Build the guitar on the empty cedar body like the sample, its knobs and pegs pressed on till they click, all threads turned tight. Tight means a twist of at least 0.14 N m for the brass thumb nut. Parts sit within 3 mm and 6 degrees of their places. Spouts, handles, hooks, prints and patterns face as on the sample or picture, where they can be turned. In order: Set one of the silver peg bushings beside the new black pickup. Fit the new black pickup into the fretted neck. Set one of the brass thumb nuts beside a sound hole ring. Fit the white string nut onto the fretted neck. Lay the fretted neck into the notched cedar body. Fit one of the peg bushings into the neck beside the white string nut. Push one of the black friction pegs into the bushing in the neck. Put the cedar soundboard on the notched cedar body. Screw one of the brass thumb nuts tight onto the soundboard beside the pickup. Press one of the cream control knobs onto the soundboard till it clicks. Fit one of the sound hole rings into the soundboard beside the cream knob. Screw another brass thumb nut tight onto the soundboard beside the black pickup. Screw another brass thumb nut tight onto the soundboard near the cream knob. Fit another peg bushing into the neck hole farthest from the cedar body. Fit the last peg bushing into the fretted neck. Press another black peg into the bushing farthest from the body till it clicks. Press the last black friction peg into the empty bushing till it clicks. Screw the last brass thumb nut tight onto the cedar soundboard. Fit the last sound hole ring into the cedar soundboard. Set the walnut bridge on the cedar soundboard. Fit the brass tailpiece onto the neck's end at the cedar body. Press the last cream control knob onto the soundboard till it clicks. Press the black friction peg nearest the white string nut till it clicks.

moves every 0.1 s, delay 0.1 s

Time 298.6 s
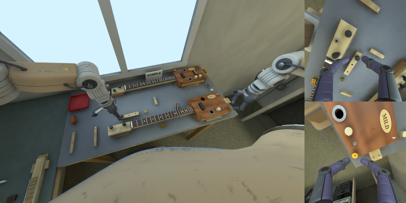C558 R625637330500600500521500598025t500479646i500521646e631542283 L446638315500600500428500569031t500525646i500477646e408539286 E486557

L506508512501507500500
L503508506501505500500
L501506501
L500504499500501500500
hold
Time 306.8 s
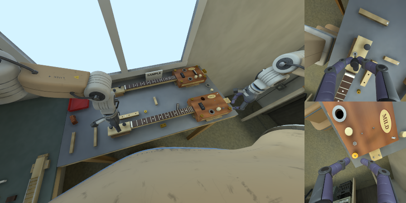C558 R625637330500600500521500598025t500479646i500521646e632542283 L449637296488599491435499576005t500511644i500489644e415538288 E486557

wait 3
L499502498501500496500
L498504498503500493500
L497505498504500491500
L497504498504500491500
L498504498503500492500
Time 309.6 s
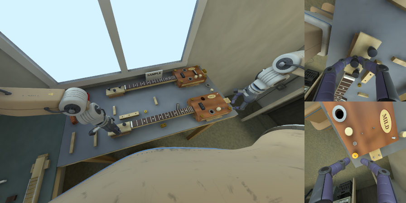C558 R625637331500600500521500598025t500479646i500521646e632542283 L449648296517598504436508577009t500513644i500487645e393549279 E486557

L501487499498500509500
L502478499496500517500t500503501i500498501
L502478500497499514500t500492498i500513496
L501484499t500482493i500527488
Lt500477489i500533481
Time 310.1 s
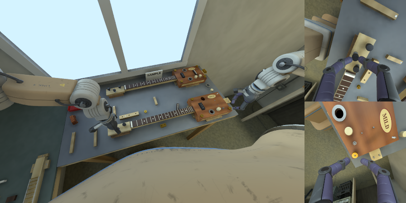C558 R625637330499600500521500598025t500479646i500521646e631542283 L449641296501600500435500576007t500513644i500489644e403543285 E486557

Lt500482491i500525485
Lt500503504i500495505
L500500499
Lt500502503i500497504
Lt500497501i500501502
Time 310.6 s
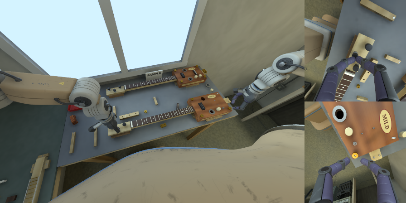C558 R625637330500600500521500598025t500479646i500521646e632542283 L449640296500600500435500576001t500510646i500493645e404542285 E486557

Lt500495500i500503501
Lt500498499i500502499
L499498499t500488494i500518491
L499497499
L499496498t500495499i500507498
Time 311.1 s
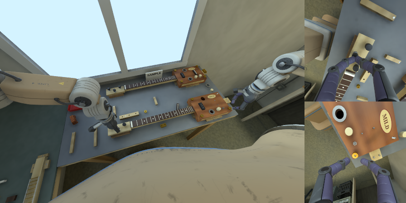C558 R625637330500600500521500598025t500479646i500521646e632542283 L449640296500600500435500576000t500506645i500495646e404542285 E486557

Lt500498499i500504499
L499500499
L499503499
L499505498i500504498
L500505498
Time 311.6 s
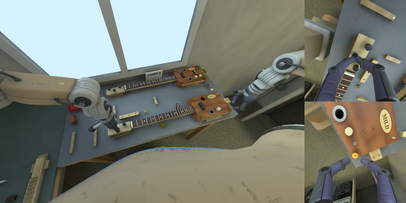C558 R625637330500600500521500598025t500479646i500521646e632542283 L449640296500600500435500576000t500507646i500494647e404542285 E486557

L499506499t500496498i500505497
L499507498t500486494i500519490
L499508498t500478487i500531480
L500510497t500475486i500534478
L500512496499501500500i500533478
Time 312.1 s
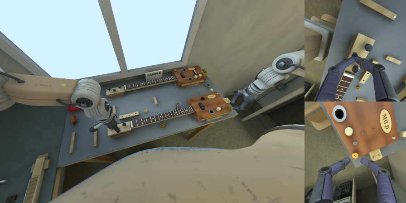C558 R625637331500600500521500598025t500479646i500521646e631542283 L449642296500600501435499576000t500506645i500496645e404543285 E486557

L500513496
L500512495
L500513495
hold
hold
R492498499500498500500t500496500i500503500 L500506495
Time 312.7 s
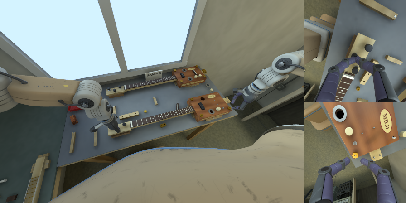C558 R625637331500600500521500598025t500479646i500521646e631542284 L449643297500600501435499576000t500506645i500496645e404544286 E486557

R485499499500494500500 L500498495
R476499499500487500500 L500486496499498499500
R469499498500481500500 L498472497500496499500
R461500497500475500500 L488464499500492500500
R455501498500470500500 L477466500500488500500
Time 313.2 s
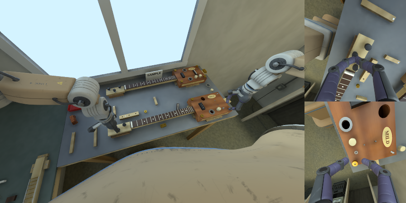C558 R616637331500600500503500600032t500475646i500524646e631542285 L449637295500600500433500574000t500505645i500495645e403541285 E486557

R448501499500466500500 L463476502499485500500
R446501499500465500500 L451488503499484500500e465489479
R446501499500465500500 L446495504500485500500e465492476
R448501499500466501500 L448498503500485500500t500480488i500530480
R447502499500465501500 L451500502500485500500t500486492i500522487
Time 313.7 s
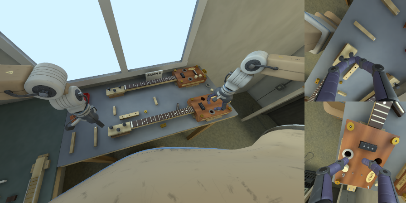C558 R590639331500600500446500584032t500475646i500524646e623546296 L429627297500600500416500555000t500505645i500495645e387532275 E486557

R446502498500465500500e467505532 L454500502500487501500t500493496i500512494
R447501499500465500500e462500533 L461501502500489501500t500500499i500502499
R448500500500466500500e460499530 L468503502500491500500t500500499i500501499
R447501499500465501500e457501527 L475505501500493500500t500500499i500501499
R447502499500465501500 L482506500500494501500
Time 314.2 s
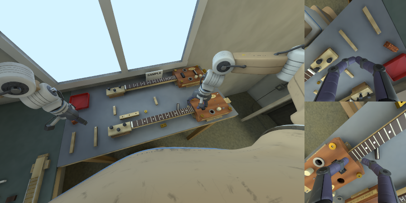C558 R562640331500600500406500535032t500475646i500524646e606548312 L407628299501600500406501535000t500508645i500494646e375533264 E486557

R447502498500465500500e450500522 L491505499
R447501499500465500500e445495520 L497504499t500498499
R448501499500466500500e448496514 L499502499501500500500t500501501i500498502
R448501499500466501500e449500509
R448501499500465501500e447500505 Li500499501
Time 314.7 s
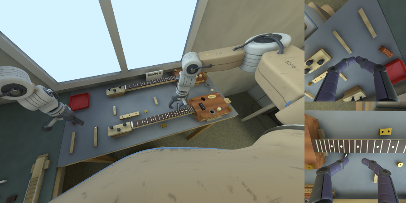C558 R534642331501600499405500470032t500475646i500524646e580547323 L402631299500600500404500529000t500509645i500494646e374534262 E486557

R448502499501464501500e446500501 Lt500498500i500501500
R449502499501465500500e444498497
R450501499500467500500 Lt500497500i500502500
R455501499500470501500 Lt500493496i500513493
R461503499501473501500 Lt500484491i500527484
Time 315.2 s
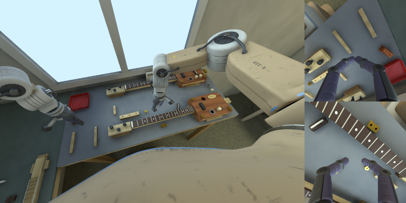C558 R504642331501600499446500416032t500475646i500524646e547546321 L402631299500600500404500529000t500507646i500493647e374534262 E486557

R467505499501476501500 Lt500482489i500529481
R475506499500481500500 Lt500489494i500519489
R482508499500485500500 Lt500496498i500509496
R489508499501490501500 Lt500502500i500502499
R496506500501495501500 Li500501499
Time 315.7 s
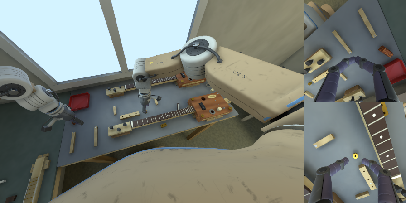C558 R489647331501600499480499402032t500475646i500524646e532548315 L402631299500600500404500529000t500507645i500495646e374534262 E486557

R501504500
hold
hold
R501499498 Li500502499
hold
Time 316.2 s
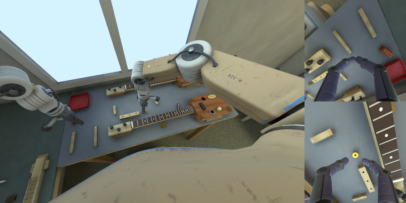C558 R488648331500600500483500401032t500475646i500524646e531549314 L402631299500600500404500529000t500509645i500495646e374534262 E486557

Li500503499
hold
R503498499 L503498499t500498499
R504498499 L503498500
R504499499 L503498500
hold
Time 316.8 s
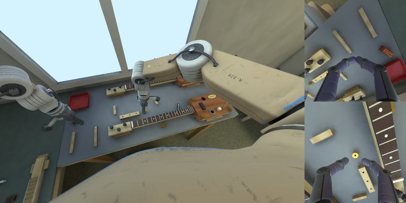C558 R488648331500600500483500402032t500475646i500524646e532549314 L403630299500600500404500529000t500509645i500495646e374534262 E486557

hold
Lt500498500i500503499
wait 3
R501504498
R501510498
R501513498 Li500504499
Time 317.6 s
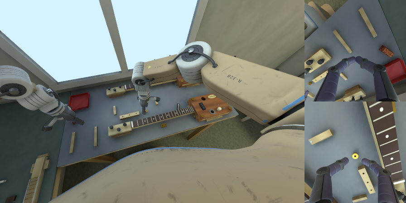C558 R488650331500600500483500402032t500475646i500524646e531550314 L403630299500600500404500529000t500508645i500495646e374534262 E486557

R501513499
R502511499
R502509499t500504500i500496500
R502506499
R502504498i500496500
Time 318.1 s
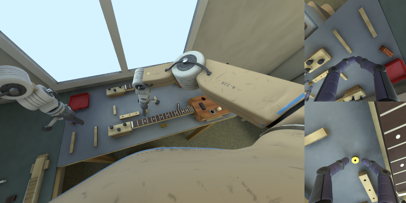C558 R488657331500600500483500402029t500477646i500523646e529555311 L403630299500600500404500529000t500508645i500495646e374534262 E486557

Rt500504500i500496500
Ri500496500
Rt500504500i500496500
Rt500504500i500496500
Ri500496500
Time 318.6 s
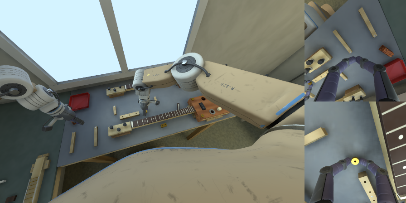C558 R488658331500600500483500402018t500482646i500517646e529556311 L403630299500600500404500529000t500508645i500495646e374534262 E486557

Rt500499500i500499500
Rt500503498i500493497
Rt500508497i500487495
R501498499t500511496i500485494
R501492499
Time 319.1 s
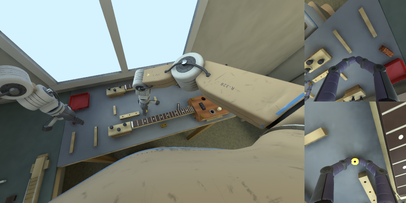C558 R488658331500600500483500402014t500484645i500514646e529556311 L403630299500600500404500529000t500508645i500495646e374534262 E486557

R502484499500499500500
R503475499500496500500
R503467499500493500500
R508460500500490500500
R515456502500488500500
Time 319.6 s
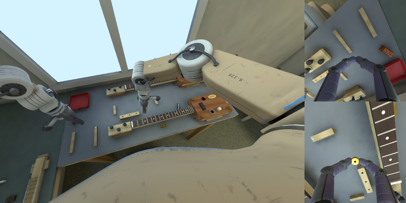C558 R489646331500600500490500401014t500484645i500514646e532549314 L403630299500600500404500529000t500508645i500495646e374534262 E486557

R528461505499486500500
R541469508499485500500
R548483509499486500500
R552492511499486500500
R553497511499485500500
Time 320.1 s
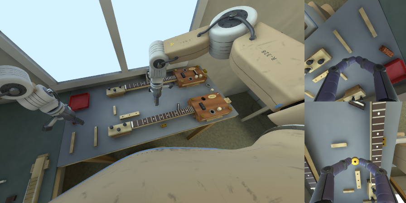C558 R507631335500600500516500401014t500484645i500514646e550534323 L403630299500600500404500529000t500508645i500495646e374534262 E486557

R554499511500485500500
R553499511500485500500
R554499511500486499500
R554499511500486499500e536492496
R552499512500486499500e536496494
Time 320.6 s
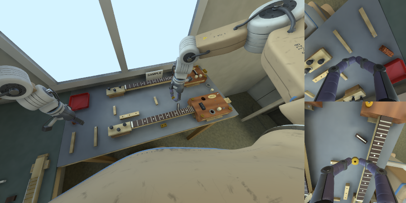C558 R535631342500600500542500409014t500484645i500514646e575531324 L402631299500600500404500529000t500508645i500495646e374534262 E486557

R551499511500485500500e535501492
R554500511500485500500e539507489
R553498511500485500500e534506488
R553499511500485499500e529507488
R552498512500485499500e527505488
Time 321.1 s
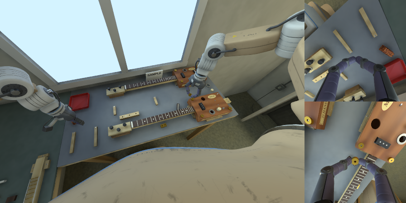C558 R565631349500600499567500425014t500484645i500514646e598532317 L402631299500600500404500529000t500508645i500495646e373534262 E486557

R553498512500485500500
R553498511500485500500e521506489
R552498511501485499500
R551499510501485499500
R551499511501485499500e506507496
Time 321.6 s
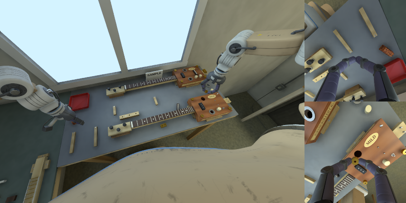C558 R594632356500600500584500446014t500484645i500514646e609534311 L402631299500600500404500529000t500508645i500495646e373534262 E486557

R546499510501487500500e503510498
R540501508500488500500e496510504
R534502507500490499500
R527504506500492499500
R519506503501493499500
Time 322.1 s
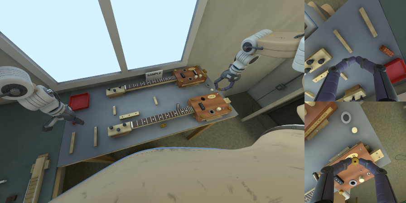C558 R613633360500600499593500463014t500484645i500514646e609538311 L402631299500600500404500529000t500508645i500495646e373535262 E486557

R511507501501495499500
R506505499
R502503499
hold
hold
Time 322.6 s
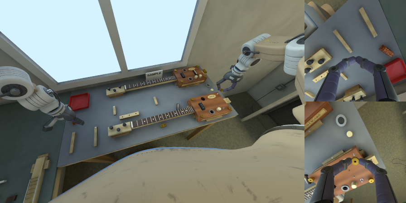C558 R618637362500600500595500468014t500484645i500514646e606541313 L402631299500600500404500529000t500508645i500495646e373534262 E486557

Lt500497499
hold
hold
Lt500498499
R498498498
R496498497
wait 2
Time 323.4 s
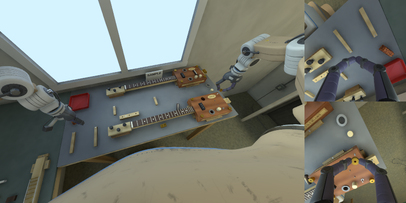C558 R617637361500600500595499468014t500484645i500514646e606541312 L402631299500600500404500529000t500508645i500495646e373534262 E486557

R499497498
hold
R499498498
hold
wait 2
R499503498500489500500
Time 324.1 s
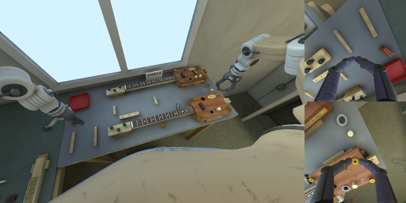C558 R617637361501600500595499468014t500484645i500514646e606541312 L402631299500600500404500529000t500508645i500495646e373534262 E486557

R500508499500479500500
R500509499500479500500
R500509498500483500500
R499508498501491500500
R499507498501497500500
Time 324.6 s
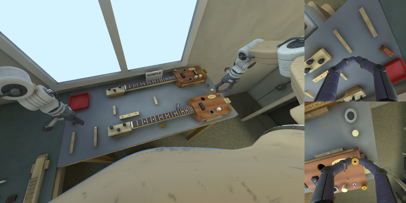C558 R617642362500600500600500497014t500484645i500514646e604543313 L402631299500600500404500529000t500508645i500495646e373534262 E486557

R499506498
R499504498
R499503498
R499501498
hold
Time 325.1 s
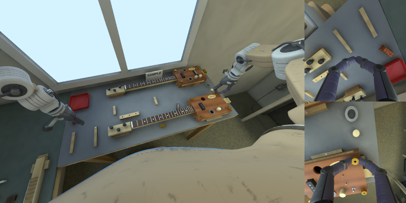C558 R617645362500600500600500498014t500484645i500515646e603546314 L402631299500600500404500529000t500508645i500495646e373534262 E486557

hold
R499498498500512500500t500511496i500484494
R499498498500526500500i500483493
R499498498500540500500t500512495
R499498498500552500500
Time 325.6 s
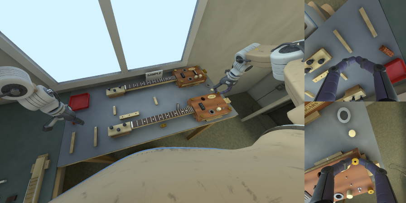C558 R617645362500600500596500473013t500485645i500515646e603547314 L402631299500600500404500529000t500508645i500495646e373534262 E486557

R499499498500558500500
R499498497500558500500
R499498497500558500500
R499498497500558500500
R498498497500559500500
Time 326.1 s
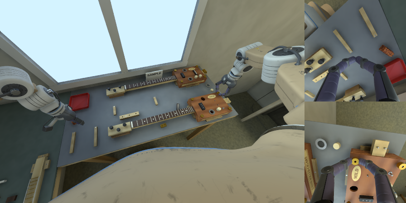C558 R618645362500600500524500403013t500485645i500515646e600552315 L402631299500600500404500529000t500508645i500495646e373535262 E486557

R498498497500559499500
R498498497500559499500
R498498497500558500500
R498498497500558500500
R498498497500558500500e499501500
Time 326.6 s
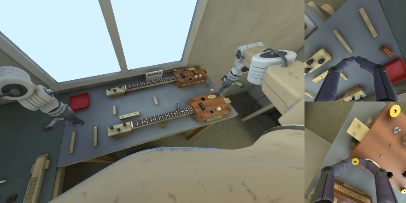C558 R617646362500600500419500441013t500485645i500515646e593556317 L402631299500600500404500529000t500508645i500495646e373534262 E486557

R498498498500559500500
R498498498500559500500e500500500
R498498498500558500500e499500500
R498498497501559500500e499500500
R499498498501559499500
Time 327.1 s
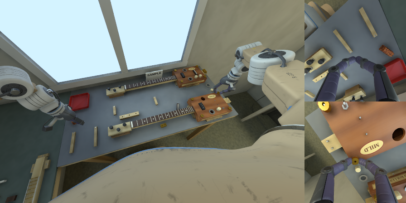C558 R617645362500600500406500534013t500485645i500514646e593556317 L402631299500600500404500529000t500508645i500495646e373534262 E486557

R499498497500558500500
R499498497500558500500
R499498498500560500500
R499498498500558500500
R499498497500560500500
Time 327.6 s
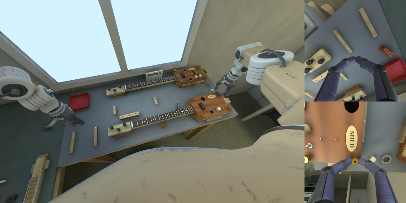C558 R617646362500600500485500599013t500485645i500514646e593557317 L402631299500600500404500529000t500508645i500495646e373535262 E486557

R499498497500559500500
R499498497500557500500e503499499
R500498497500547500500e505498499
R500498497500534500500t500509497i500487495e503499499
R499498497500517500500t500503499i500495499
